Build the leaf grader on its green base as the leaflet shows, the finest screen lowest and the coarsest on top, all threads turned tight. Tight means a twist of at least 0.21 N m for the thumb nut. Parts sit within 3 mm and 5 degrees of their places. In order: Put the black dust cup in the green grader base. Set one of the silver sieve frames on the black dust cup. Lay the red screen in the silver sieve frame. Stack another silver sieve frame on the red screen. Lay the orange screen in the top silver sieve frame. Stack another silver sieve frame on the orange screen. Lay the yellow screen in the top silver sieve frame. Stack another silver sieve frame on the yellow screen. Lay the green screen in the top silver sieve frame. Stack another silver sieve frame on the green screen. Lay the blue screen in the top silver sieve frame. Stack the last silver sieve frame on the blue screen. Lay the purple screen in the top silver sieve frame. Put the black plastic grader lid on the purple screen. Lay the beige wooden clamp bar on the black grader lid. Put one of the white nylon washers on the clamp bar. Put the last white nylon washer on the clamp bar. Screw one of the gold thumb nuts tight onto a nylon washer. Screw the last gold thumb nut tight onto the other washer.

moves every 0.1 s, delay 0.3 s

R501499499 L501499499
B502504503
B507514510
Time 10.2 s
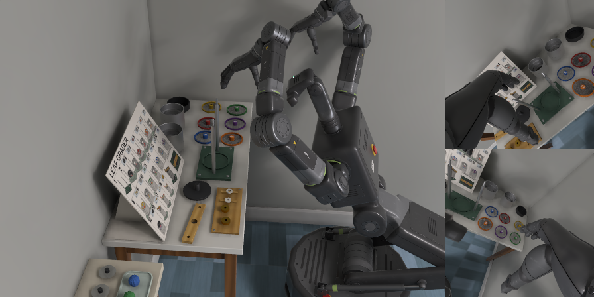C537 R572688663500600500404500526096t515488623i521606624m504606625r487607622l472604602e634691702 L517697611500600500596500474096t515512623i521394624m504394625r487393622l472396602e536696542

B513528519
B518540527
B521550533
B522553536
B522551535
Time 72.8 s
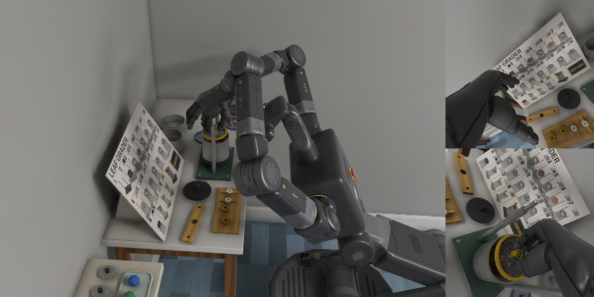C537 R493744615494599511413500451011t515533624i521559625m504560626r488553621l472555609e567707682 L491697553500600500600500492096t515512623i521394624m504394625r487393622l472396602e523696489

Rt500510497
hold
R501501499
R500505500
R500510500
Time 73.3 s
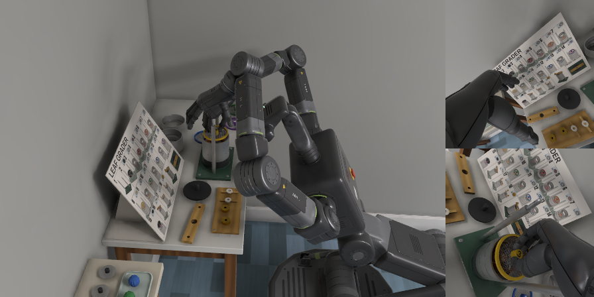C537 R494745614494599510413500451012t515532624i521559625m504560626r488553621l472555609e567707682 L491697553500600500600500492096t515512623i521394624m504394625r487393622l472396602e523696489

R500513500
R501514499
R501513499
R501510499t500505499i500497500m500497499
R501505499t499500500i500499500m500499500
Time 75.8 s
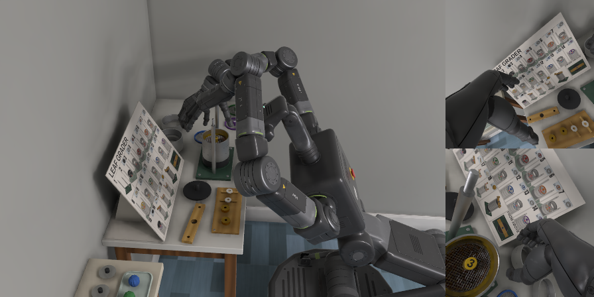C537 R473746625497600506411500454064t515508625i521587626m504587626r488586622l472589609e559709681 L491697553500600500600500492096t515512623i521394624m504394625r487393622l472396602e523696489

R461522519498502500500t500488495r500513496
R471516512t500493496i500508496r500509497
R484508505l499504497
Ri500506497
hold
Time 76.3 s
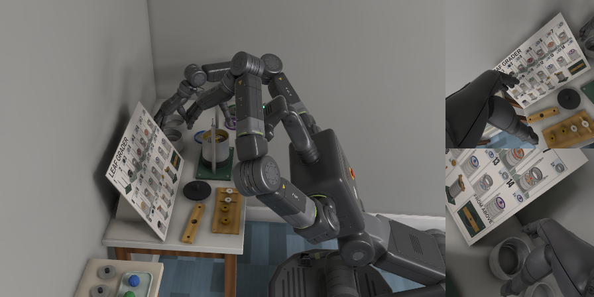C537 R451758638501600500409500459096t515483621i521607624m504611622r487611619l472607601e545716680 L491697553500600500600500492096t515512623i521394624m504394625r487393622l472396602e523696489

Rt501500500l499504497
hold
R501500500
R501505500
R501512500
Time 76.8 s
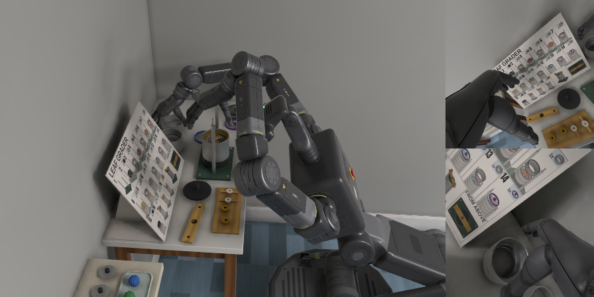C537 R448760639500600500409500459096t515482619i521609623m504612622r487613618l472608600e543717679 L491697553500600500600500492096t515512623i521394624m504394625r487393622l472396602e523696489

R500517499
R500519500t499502502i500493503m500497502r500496502l500493505
R501517500t499508504i500488503m500492503r500490503l500489507
R501513499t500511505i500486502m500489503r500487503l501488507
R501506499t500512504i500493501m500489502r500489502l501491505
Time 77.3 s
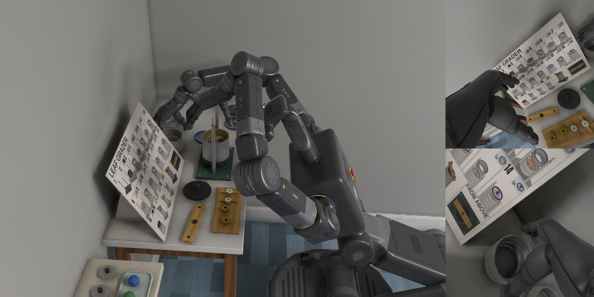C537 R448765639500600500409500459096t516482619i521609623m504612622r487613618l472609599e542719679 L491697553500600500600500492096t515512623i521394624m504394625r487393622l472396602e523696489

Rt501500500i500505499m500490501r500490501l501490504
Rt500499499m500488500r500488500l500491503
Rt500510503i500493501m500498500r500496500l500502499
Rt500533505i500481502m500495500r500498500
Rt500553503i499473501m500493500r500501500
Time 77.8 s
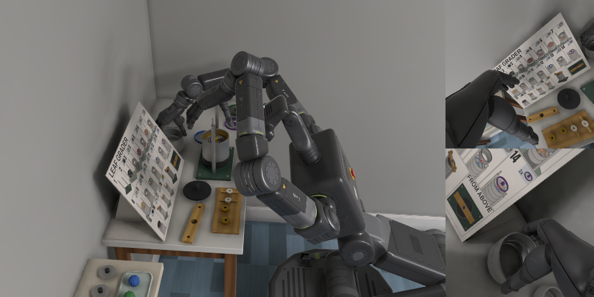C537 R448770640500600500409500459096t515486622i521601625m504600625r488597622l473592608e542720680 L491697553500600500600500492096t515512623i521394624m504394625r487393622l472396602e523696489

Rt501554501i499476501m500488500r500495500
Ri499473501m501485501r501493501
R500498499m501484500r501491501
R501495499t500549500i499472501
R501488499r501492501
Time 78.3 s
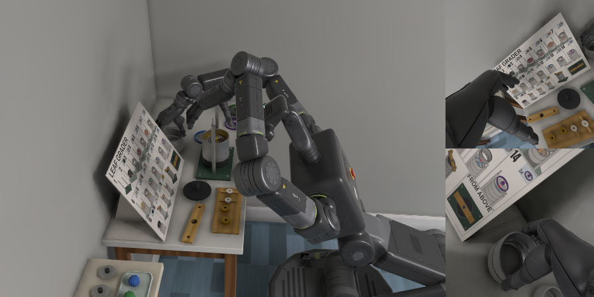C537 R448770640500600500409500459093t516491624i521598625m503600625r487597621l473595607e542720680 L491697553500600500600500492096t515512623i521394624m504394625r487393622l472396602e523696489

R502479499
R507468495500503500500
R514458491500506500500
R521456487500510500500
R525460483500515500500
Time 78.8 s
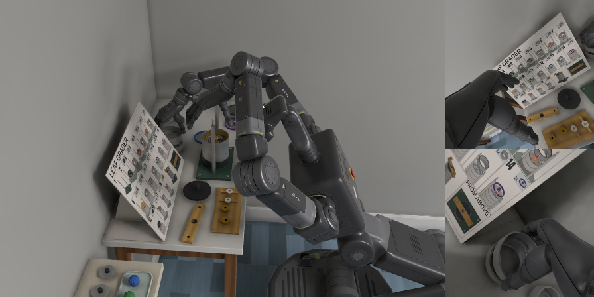C537 R448765640500600500409500459093t516491624i521598625m504600625r487597622l473595607e542719680 L491697553500600500600500492096t515512623i521394624m504394625r487393622l472396602e523696489

R526468481500518500500
R526473480500519500500t499548500e516476488
R528477477500518500500e512482490
R531479474500518500500e509486490
R537483472500515500500e508491493
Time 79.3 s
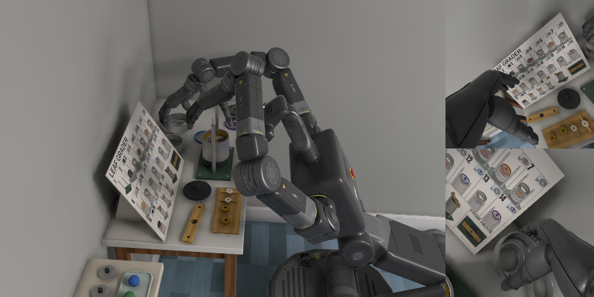C537 R459746632500600500402500482093t516491624i521598625m504600625r487597622l473595607e551708676 L491697553500600500600500492096t515512623i521394624m504394625r487393622l472396602e523696489

R542487471500511500500e512490495
R546493474500506499500e517491497
R550498477e521492500
R543503485e518498504
R531503491500500500500e513500505
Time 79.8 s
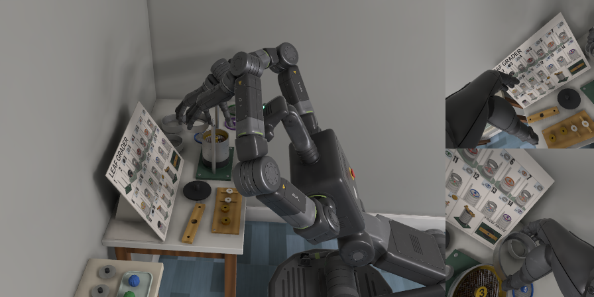C537 R477738619499600500400499507093t515491624i521598625m504600625r487597622l473595607e558701672 L491697553500600500600500492096t515512623i521394624m504394625r487393622l472396602e523696489

R518503496
hold
hold
hold
hold
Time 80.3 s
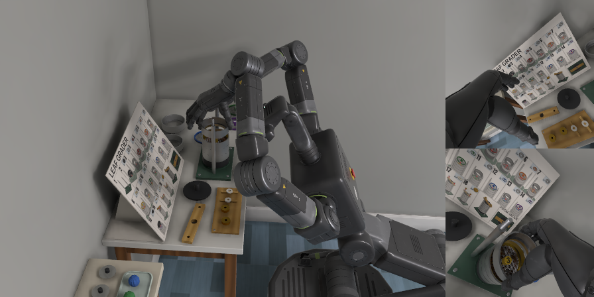C537 R493740613499600500400499508093t515491624i521598625m504600625r487597622l473595607e567699674 L491697553500600500600500492096t515512623i521394624m504394625r487393622l472396602e523696489

R501502500
R501505500t499547501i499471501m501484500
R501508500
R501509500
R501509500
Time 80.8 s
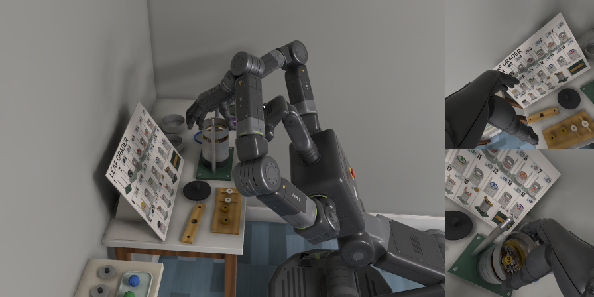C537 R493741613500600500400500508093t515491624i521598625m504600625r487597622l473595607e567699674 L491697553500600500600500492096t515512623i521394624m504394625r487393622l472396602e523696489

R501508499t500536503i499479501m501488500r500494501
R501505499t500512502i499493501m500496500r500498500
Rt500499500i500501500m500501500r500501500
Rt500499500i500501500m500501500l500502500
Rt500499500i500502500m500502500r500502500l500503499
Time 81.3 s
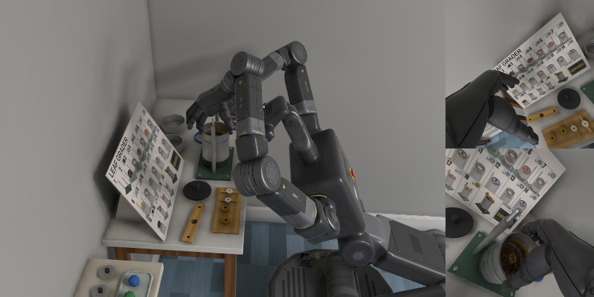C537 R493745614500600500400500508094t514490624i521598626m504600625r487597622l473595607e566700675 L491697553500600500600500492096t515512623i521394624m504394625r487393622l472396602e523696489

Rt501500500i500502500m500502500r500503500
Rt500497499i500506499m500506500r500507500l500505498
Rt500492496i500511496m500509498r500512497l500508495
Rt500494496i500509496l500509494
Rt500498499i500504498l500508495
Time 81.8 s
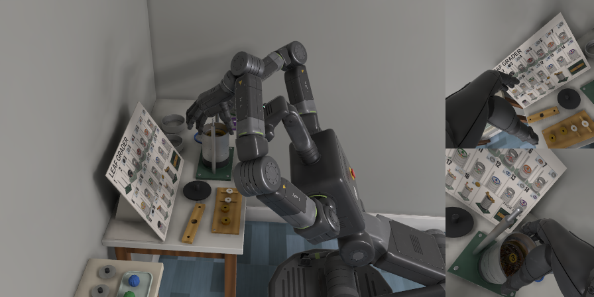C537 R493746614500600500400500508096t515487623i522602625m504603625r487600622l473598606e566700675 L491697553500600500600500492096t515512623i521394624m504394625r487393622l472396602e523696489

R501500500t502502501i500504498
Rt502501501l499503498
Rt501501500l499503498
Rt499500500
Rt499500500l499503498
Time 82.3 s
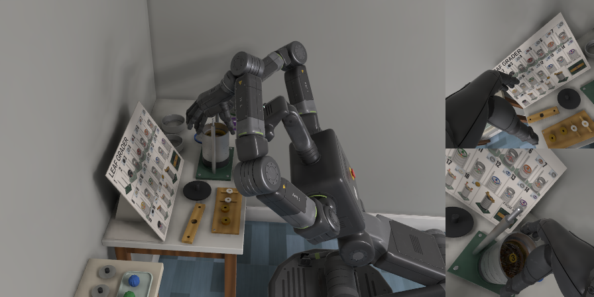C537 R493746614500600500400500508096t516482621i521607624m504612623r487612619l473605601e566700675 L491697553500600500600500492096t515512623i521394624m504394625r487393622l472396602e523696489

hold
R501494499l499503498
R501486499
R504479498
R510476497
R511480497e509493495
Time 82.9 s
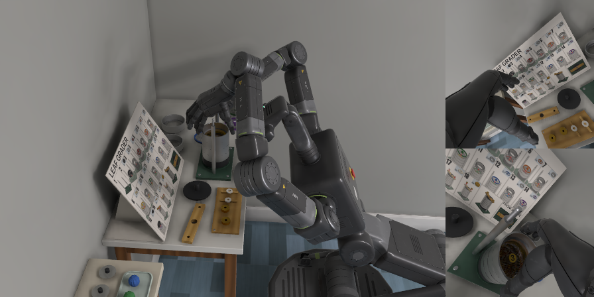C537 R493745614500600500400500508096t515482621i521608623m504612623r487612619l472606601e566700675 L491697553500600500600500492096t515512623i521394624m504394625r487393622l472396602e523696489

Re513489490
R502497499e517485486
Re519483482
Re520484481
Rt500501500i500503498m500498500e519485480
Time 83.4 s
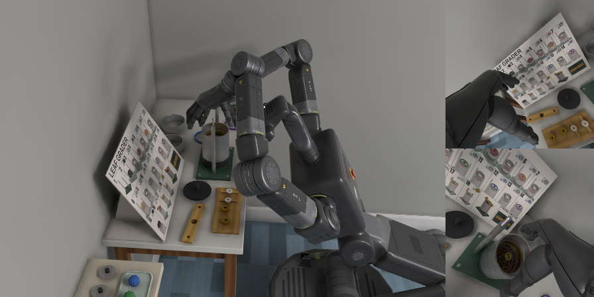C537 R496737613500600500400500508096t515482621i521608623m504612623r487612619l472607600e571697672 L491697553500600500600500492096t515512623i521394624m504394625r487393622l472396602e523696489

R514495498t500508503i500492502m500492502r500495503l500493504
R534490497t500513504i500487502m500487502r500489503l500489506e515508512
R545490502500502500500i500487501r500489502e512519526
R542495513500506499500t500508501m500491501r500490501l500492504e514519525
R532502526501512499500i500492499m500489500r500489500l500491502e519517519
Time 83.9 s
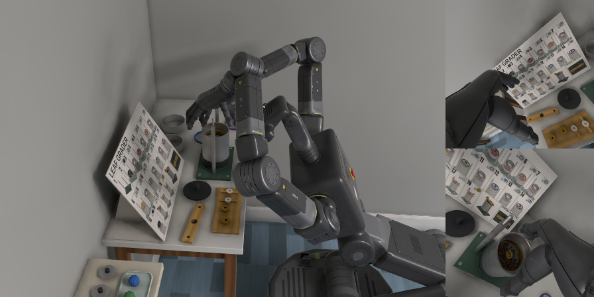C537 R499736612500600500400500508096t515486622i521602625m504607624r487609620l472603603e581690664 L491697553500600500600500492096t515512623i521394624m504394625r487393622l472396602e523696489

R524508536502516499500t499502500i500489500m500488500r500488500l500488502
R517513544502519499500t499506500i500488500m500488500r500488500l500489501
R511515549502520499500t500512500i500488500m500488500r500488500l500488500
R506516551501520500500t500512500i500489500m500488500r500488500l500496500
R502517552501521501500t500512500i500495500m500488500r500488500l500497500e511523517
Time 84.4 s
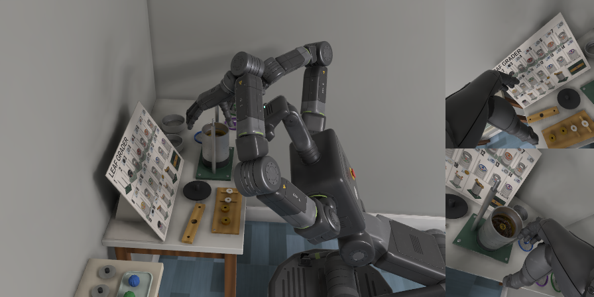C537 R516737623500600501403500525075t515497624i521585626m504589625r487590621l473584609e591699675 L491697553500600500600500492096t515512623i521394624m504394625r487393622l472396602e523696489

R500519553501520503500t500512500i500496500m500495500r500495500l500498500e511526518
R499520554501519505500t500512500i500498500m500495500r500495500e509534522
R500520556500518507500t500501500m500499500r500497500
R500520557498517508500t501511498i500492498m500494499l500499500
R500517549498513508500t500502500i500499500m500499500
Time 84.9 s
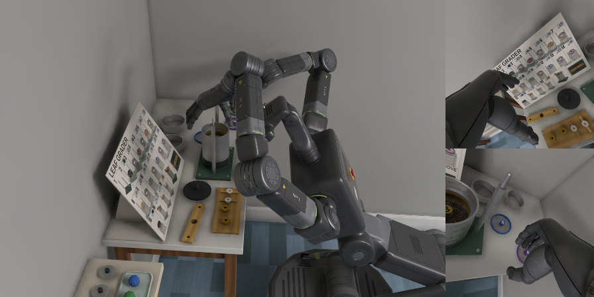C537 R518746650499600501418498557043t515515624i521573626m504574625r487575622l473576609e598711685 L491697553500600500600500492096t515512623i521394624m504394625r487393622l472396602e523696489

R499514536498509507500t501508499i500497500m500498500e494556519
R499510527499506505500t501516496i500494498m500496499e506532507
R500508524500506505500t500500501i500502500m500501500e523508496
R500510530499507505500e539493488
R500514542497508506500e544490483
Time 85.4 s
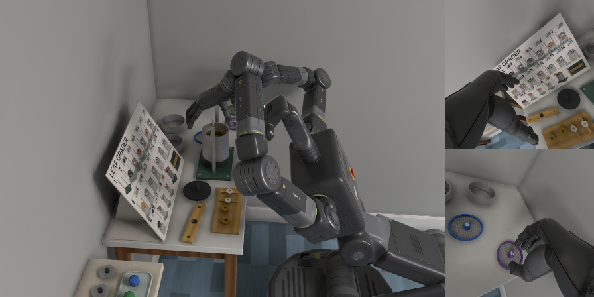C537 R517755673486599498433492574030t516524624i521568625m504570625r487572622l473574609e598741698 L491697553500600500600500492096t515512623i521394624m504394625r487393622l472396602e523696489

R500518552496510506500
R499520555496511504500t500498500
R498518549498512499500i500501500
R497512535500513493500
R496507522502513488500
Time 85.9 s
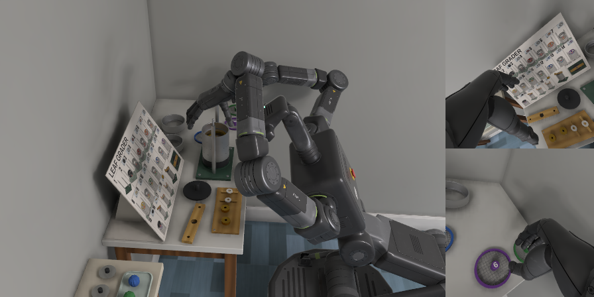C537 R516762693477597496445491583033t515523625i521571625m504571625r487572622l473574609e615740692 L491697553500600500600500492096t515512623i521394624m504394625r487393622l472396602e523697489

R496504515503513485500
R497504512503512485500
R498503510503511485500e458511513
R498502508503510486500e463510510
R499502506502508490500e472504505
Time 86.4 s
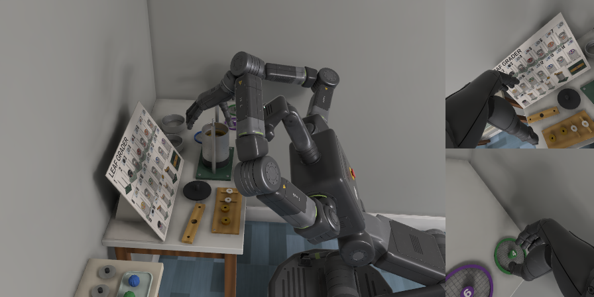C537 R515768708493600500463497593034t515522625i521571625m504571625r487572622l473574609e607740695 L491697553500600500600500492096t515512623i521394624m504394625r487393622l472396602e523697489

R500502504501505493500
hold
hold
hold
hold
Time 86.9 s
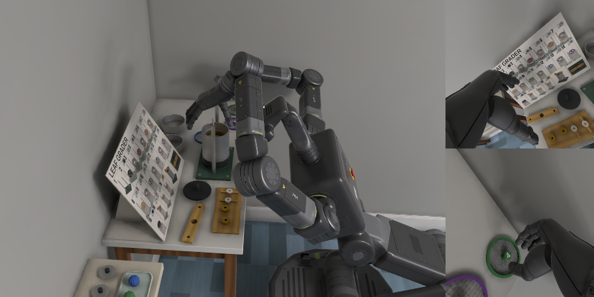C537 R515770712512599502476500597034t515522625i521571625m504571625r487572622l473574609e591743699 L491697553500600500600500492096t515512623i521394624m504394625r487393622l472396602e523697489

R500505499e502495499
R500512499e505489497
R501517499e507486496
R501518499t500504499i500498500m500498500r500497500l500498500e506487496
R501516499t500509499i500492500m500492500r500492500l500493500e503492497
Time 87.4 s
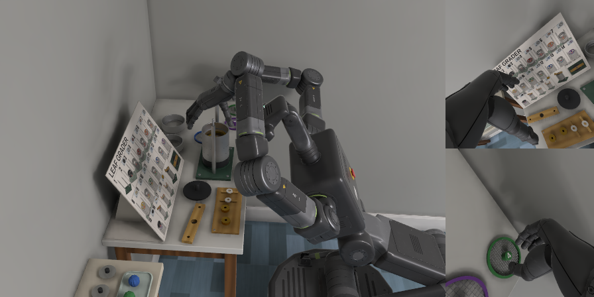C537 R515771712512599503476500597034t515522625i521571625m504571625r487572622l473574609e591742699 L491697553500600500600500492096t515512623i521394624m504394625r487393622l472396602e523696489

R501513499t500512500i500489500m500489500r500488500l500489500
R501507499t500510500i500489500m500490500r500490500l500489500
Rt500503500i500499500m500499500r500495500l500494500
Rt501508497i500497498m500500499r500497500l500497500
Rt501514494i500495497m500498498
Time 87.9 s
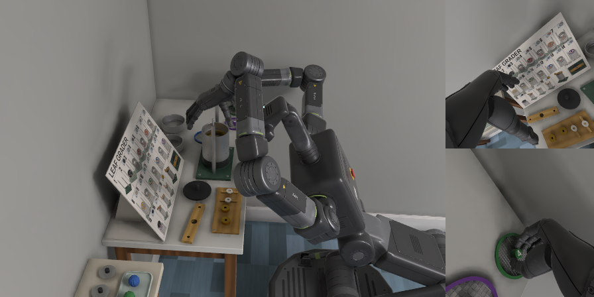C537 R515780712512599503476500597017t515531624i521563625m504563625r487563622l472566610e594737698 L491697553500600500600500492096t515512623i521394624m504394625r487393622l472396602e523697489

Rt501514495i500493498
R501494499t500507498i500495499l500499500
R501486499t500507498e497497500
R501473493500499500500i499495499e499482495
R502459483501496500500m501496499r500499500l500499500e501472491
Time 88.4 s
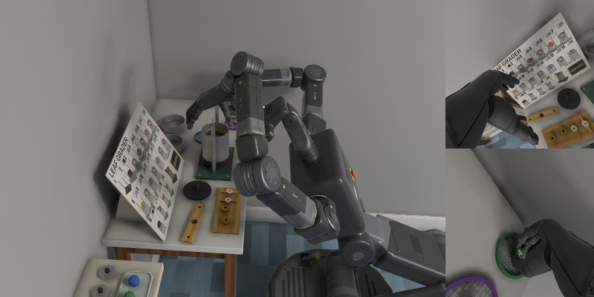C537 R515780712512599503476500597012t516535623i521562625m504562625r487558622l472561610e594737698 L491697553500600500600500492096t515512623i521394624m504394625r487393622l472396602e523697489

R501456470500490500500e505465486
R501462459500484500500e507471487
R502471455500481500500t501508498i500494498e507482490
R502477455500481500500t501510497i500493498m500495498
R502480458499481500500t501512496i499492497
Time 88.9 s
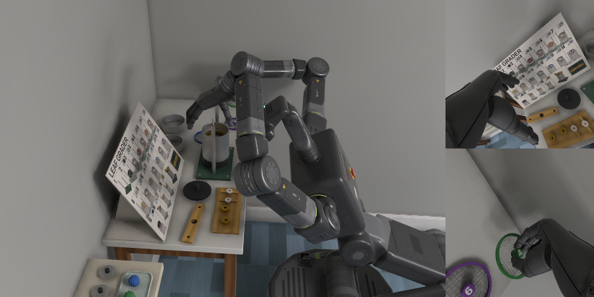C537 R515764704512599504467500594012t515534623i521562625m504562625r487558622l472560610e595727694 L491697553500600500600500492096t515512623i521394624m504394625r487393622l472396602e523696489

R502482461499480500500t501513496
R502482463499480501500m500495498r500499500l500499500
R502483464500480501500t501510497i500494498
R502483465500480500500t501512496i500492498
R502484465499480500500t501513496
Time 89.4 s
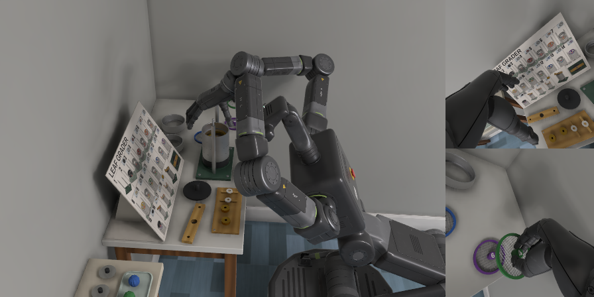C537 R515754683510599508437500578012t516535623i521561625m504562625r487557622l472560609e598721691 L491697553500600500600500492096t515512623i521394624m504394625r487393622l472396602e523697489

R502484465499480500500
R501484465500480500500m501494498
R501484464500481500500
R501484463499481500500
R502484462499480500500e492492497
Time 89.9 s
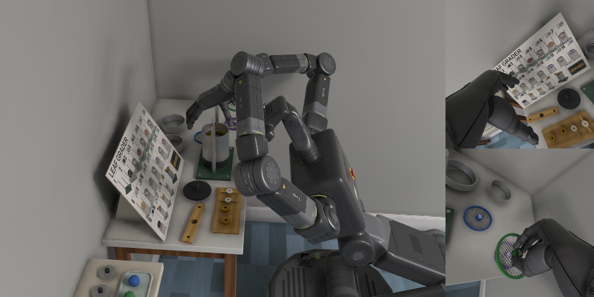C537 R515746665506599511414500551011t516535623i521561625m503562625r487557622l472559609e599719689 L491697553500600500600500492096t515512623i521394624m504394625r487393622l472396602e523697489

R502483461499480500500e491490495
R502482457499480500500e491484491
R501481453500481500500e492479486
R499479449500482500500
R495480447499485500500
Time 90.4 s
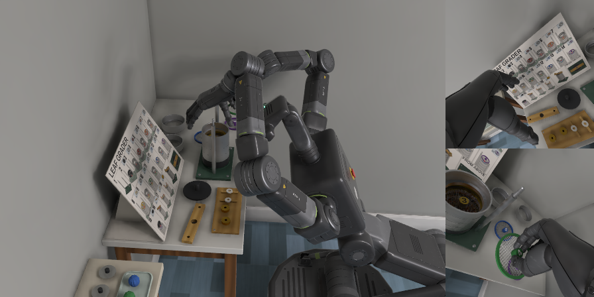C537 R516738646503599512402500519012t516535623i521561625m504562625r487557622l472559609e596713686 L491697553500600500600500492096t515512623i521394624m504394625r487393622l472396602e523696489

R487485450499490500500
R477492457e472471473
R468502468e458482483
R460513479e449495493
R462519490e455504499
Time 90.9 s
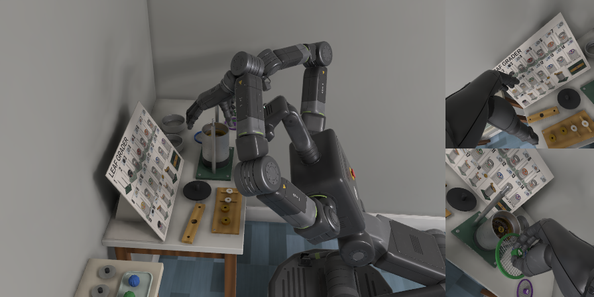C537 R512730621500599513400501493012t516535623i521561625m504562625r487557622l472559609e590699675 L491697553500600500600500492096t515512623i521394624m504394625r487393622l472396602e523696489

R471518497e467508503
R485511500e480508505
R495504500t499507498i499494498m500495498
R500500500500500501500
R501499500
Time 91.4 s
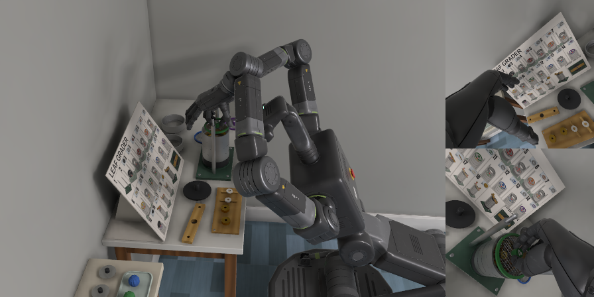C537 R494737614500599512400501493012t516535623i521561625m504562625r487557622l472559609e570696671 L491697553500600500600500492096t515512623i521394624m504394625r487393622l472396602e523697489

hold
hold
hold
R501500500499500500500
R501501500498500501500
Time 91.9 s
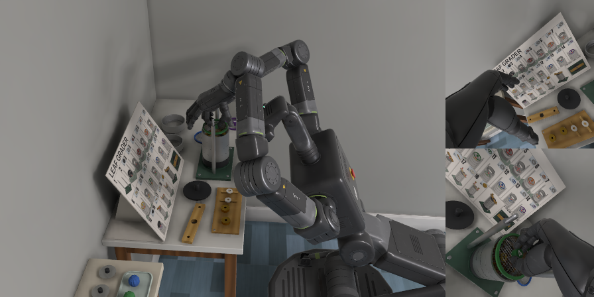C537 R494738614499599512400500493012t515534624i521561625m503561625r487557622l472559609e568697672 L491697553500600500600500492096t515512623i521394624m504394625r487393622l472396602e523696489

R501505500498500501500
R501508500
R501512500499500500500
R501513500
R501513500
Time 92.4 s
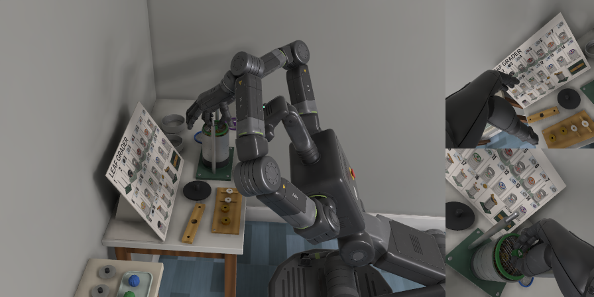C537 R494740614498599510400499493012t515534624i521561625m503561625r487557622l472559609e568698673 L491697553500600500600500492096t515512623i521394624m504394625r487393622l472396602e523696489

R501510499t500506499i500496499m501497499
R501506499t500502500i500499500m500499500
R501502499t500499500i500501500m500501500r500501500l500501500
Ri500502500m500501500r500502500l500502500
Rt500498500i500502500m500502500r500503500l500503500
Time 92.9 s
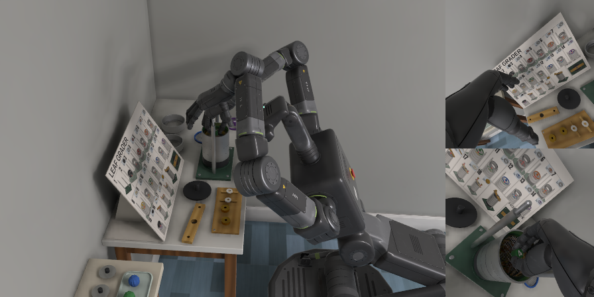C537 R494746615498600509400499493013t515533624i521561625m504562625r487557622l472559609e568700675 L491697553500600500600500492096t515512623i521394624m504394625r487393622l472396602e523696489

Rt500498500i500503500m500503500r500503500l500503500
Rt500495500i500504500m500505500r500506500l500506500
Rt500495500m500504500r500509500l500508500
Ri500503500l500508500
R501498500
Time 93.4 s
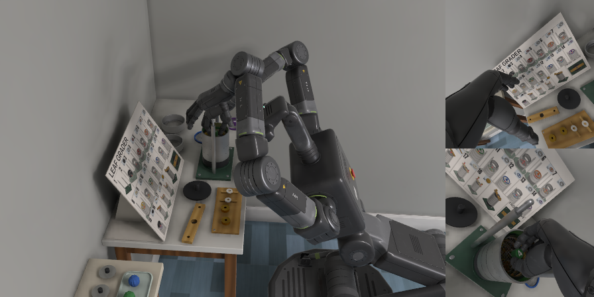C537 R494746615498600509400499493018t515531624i521564625m504565625r487560622l472562609e568700675 L491697553500600500600500492096t515512623i521394624m504394625r487393622l472396602e523696489

R501491500
R500483500
R497478501t500499500
R491479504t500497500i500503500m500502500r500503500l500502500
R478483513t500491500i500508500m500508500r500508500l500508500
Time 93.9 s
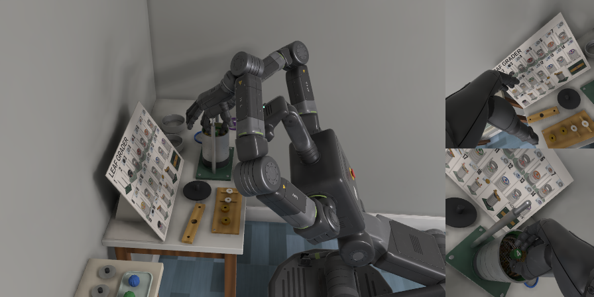C537 R494744615499600509400499493026t515527624i521568625m504568625r487568622l472571610e568700675 L491697553500600500600500492096t515512623i521394624m504394625r487393622l472396602e523696489

R466489521t500486500i500513500m500513500r500513500l500513500
R459498529500499500500t500483500i500517500m500517500r500514500l501517499
R458506535499499500500t500482500i500518500m500518500r500516500l500516498
R462514539498498500500t500482500i500518500m501518500r500518500l500515496
R467518541498498500500t501482500i500517500m501518500r500516500l500513494
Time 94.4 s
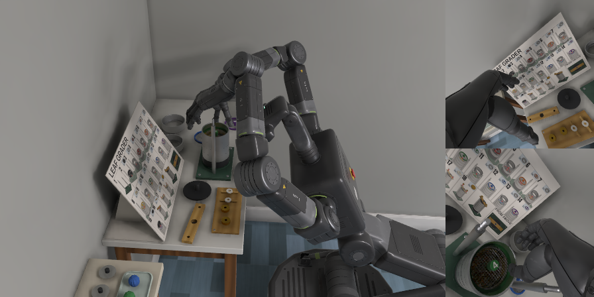C537 R483737621499600509400499493046t515516624i521577625m503578625r487578622l472581610e565700674 L491697553500600500600500492096t515512623i521394624m504394625r487393622l472396602e523696489

R472521543498497500500t501482497i500517497m500518498r500517498l501510495
R475523544497497500500t501485495i500514495m500515496r500516496l500512492
R477525545497497500500t500491496l499511493
R477526545497497500500i500504498m500504498l499507495
R478525544498497500500t500498499l499503498
